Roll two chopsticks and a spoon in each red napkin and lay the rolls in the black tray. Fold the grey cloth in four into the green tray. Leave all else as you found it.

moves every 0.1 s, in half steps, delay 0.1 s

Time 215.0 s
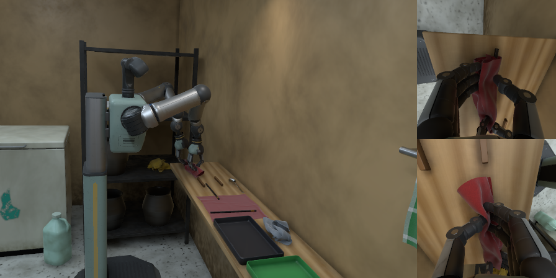C514 R490666751500600500404500473000t500495643i523503645m500512648r477504645e493551689 L474667787529595510592469526022t500521644i523482647m500481646r477480646e432563840

Lt500496500m500504500r500504500
Lt500499500i500501500m500500501r500501500
Lt500498500i500502500m500501500r500501500
Lt500500501i500501500m500501500
L500500500t500496501i500502500m500504500r500504501
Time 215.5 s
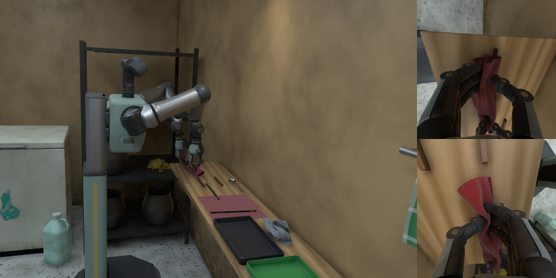C514 R490666751500600500404500473000t500495643i523503645m500512648r477504645e493551689 L475667787529595510592469526014t500516645i523487647m500485647r477484646e432563840

Lt500497500i500502500m500504500
Lt500498499i500501500m500501500r500501500
L499502497t500494498i500504499m500503499r500502499
Lt500498500i500502500m500502500r500503500
Lt500496500i500504500m500505500r500505500
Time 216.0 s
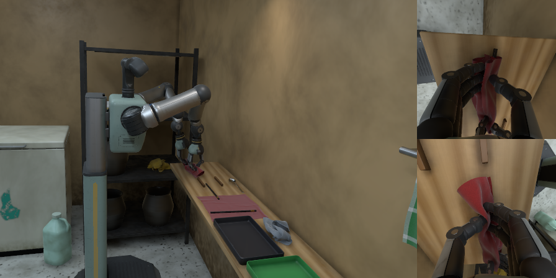C514 R490666751500600500404500473000t500495643i523503645m500512648r477504645e493551689 L475667787529595510592469526008t500513644i523489646m500488647r477487646e432563840

Lt500497501i500504500
Lt500496501i500505500m500505500r500505500
Lt500496500i500505500m500505500r500505500
Lt500495500i500504500m500506500r500505500
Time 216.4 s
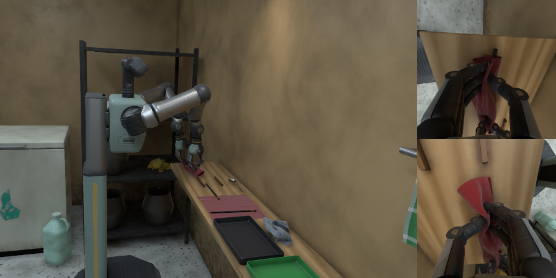C514 R490666751500600500404500473000t500495643i523503645m500512648r477504645e493551689 L475667787529595510592469526000t500510645i523494646m500492647r477493647e432563840

Lt500494499i500505500m500507499r500506500
Lt500497499i500501500m500504499r500501500
Lt500492497i500503499m500507497r500503499
Lt500487494i500504498m500510496r500504498
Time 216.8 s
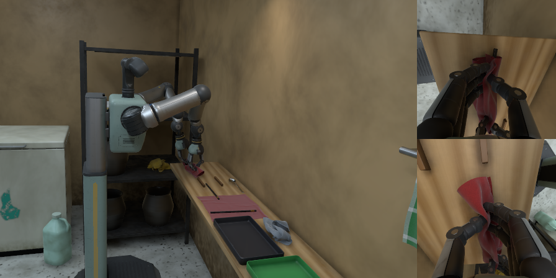C514 R490666751500600500404500473000t500495643i523503645m500512648r477504645e493551689 L475667787529595510592469526000t500509646i523498646m500492649r477498647e432563840

Lt500485493i500505498m500511495r500505497
L500500500r500504498
hold
hold
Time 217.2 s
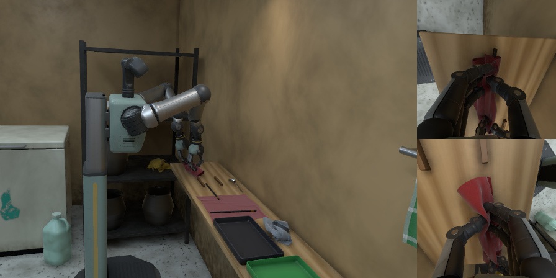C514 R490666751500600500404500473000t500495643i523503645m500512648r477504645e493551689 L475667787529595510592469526000t500508646i523502645m500491649r477502644e432563840

L499502497
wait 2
L501498498499500502500
L503494499498500504500
L504490502498500508500
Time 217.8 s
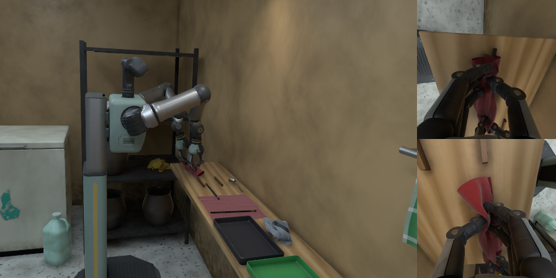C514 R490666751500600500404500473000t500495643i523503645m500512648r477504645e493551689 L476667787528596509592471526000t500507646i523503644m500490649r477502644e431563841

L505486503497500512500
L508484502496500514500
L509484500495500515500
L508486502496500514500
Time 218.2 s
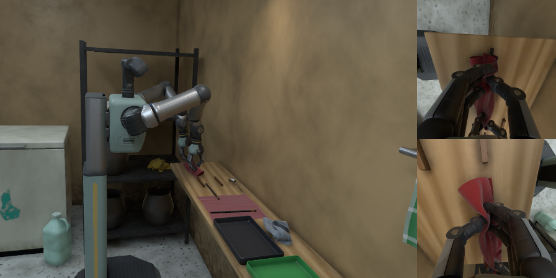C514 R490666751500600500404500473000t500495643i523503645m500512648r477504645e493551689 L477663788518598506594481527000t500507646i523503644m500490649r477502644e431561840

L506488501498500510500
L503492499
hold
hold
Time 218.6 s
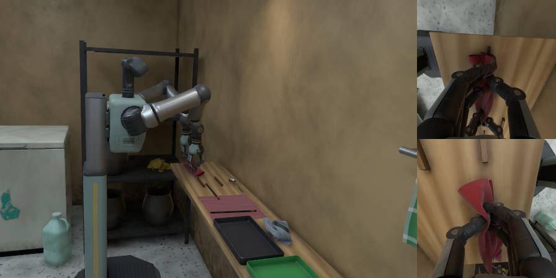C514 R490666751500600500404500473000t500495643i523503645m500512648r477504645e493551689 L478661788513599504595486527000t500507646i523503644m500490649r477502645e431560840

hold
hold
hold
Rt500505498i500501500m500491497
Rt500500499i500503501m500494498r500503501
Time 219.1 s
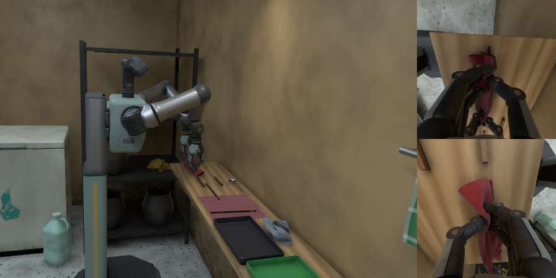C514 R490666751500600500404500473000t500494644i523503645m500512648r477504645e493551689 L478661788513599505595486527000t500507646i523503644m500490649r477502645e431560840

Rt500495501i500507502m500498499r500506502
Rt500493501i500507501m500499498r500506501
Rt500494502i500505501r500505501
Rt500496501
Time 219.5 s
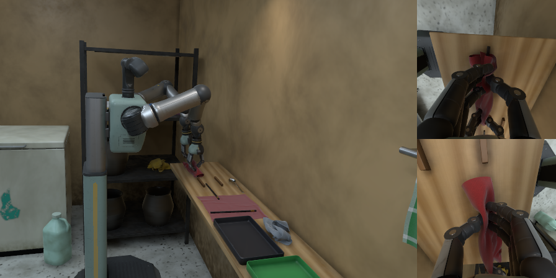C514 R490666751500600500404500473003t500490644i523509646m500510646r477509646e493551689 L478661788513599505595486527000t500507646i523503644m500490649r477502645e431560840

Rt500496500i500503500m500503500r500503500
Ri500504500m500503501r500503500
Ri500503500r500503500
hold
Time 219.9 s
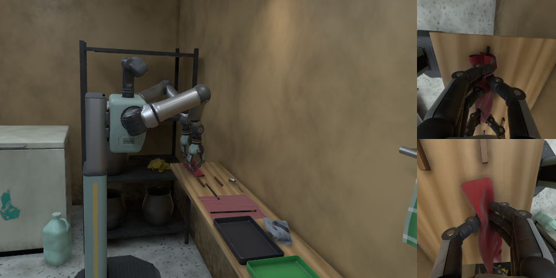C514 R490666751500600500404500473009t500486645i523513646m500513646r477513646e493551689 L478661788513599505595486527000t500507646i523503644m500490649r477502645e431560840

Rt500497500i500503500m500503500r500503500
Rt500496500i500503500m500504500r500503500
hold
hold
Rt500497500i500503500m500503500r500503500
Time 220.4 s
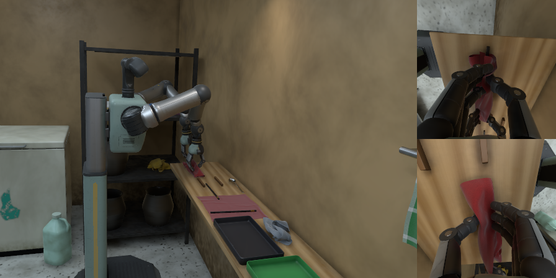C514 R490666751500600500404500473017t500482645i523516647m500517647r477516647e493551689 L478661788513599505595486527000t500507646i523503644m500490649r477502645e431560840

Rt500497500i500504500m500503500r500504500
Ri500503500r500503500
hold
R499498497t500497500i500503500m500503500r500503500
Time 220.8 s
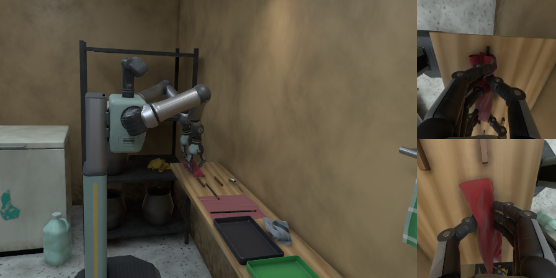C514 R490666751500600500404500473023t500479645i523520647m500520647r477520647e493551689 L478661788513599505595486527000t500507646i523503644m500490649r477502645e431560840

R497494496t500497500
R494486493t500497500i500503500m500503500r500503500
R494480490t500496500i500504500m500504500r500504500
R493478488i500503500m500503500r500503500e495478487
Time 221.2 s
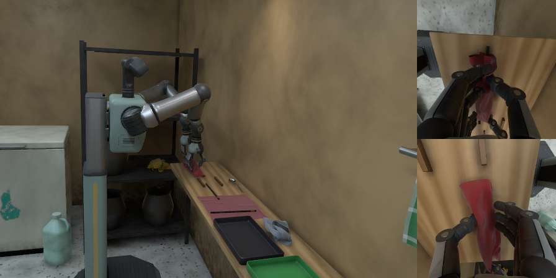C514 R490663750500600500404500473028t500476645i523523647m500522647r477523647e493550688 L478661788513599505595486527000t500507646i523503644m500490649r477502645e431560840

R492480485t500495500i500505500m500505500r500505500e496478485
R492484483t500497500i500502500m500502500r500502500e497482483
R490488480t500496500i500503500m500504500r500503500
R489492477m500502500
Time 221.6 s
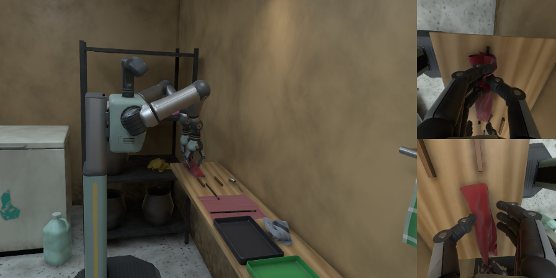C514 R488659747500600500404500473038t500472645i523527647m500527647r477527647e492545684 L478661788513599505595486527000t500507646i523503644m500490649r477502644e431560840

R490494473t500497500i500503500m500503500r500503500
R490494473
R491494476t500498500i500502500r500502500
R492498483
